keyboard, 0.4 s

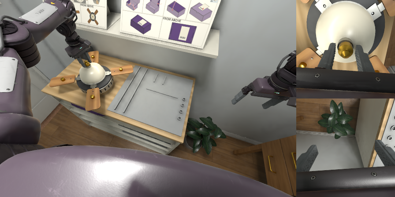R 419 405 237, 0 100 0, -98 0 18, 110. L -371 461 552, 0 100 1, -47 0 -88, 37. Base. Head 10 57. Camera 1497, 0 84 54, 100 0 0

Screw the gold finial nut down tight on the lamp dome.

L> d1 x37
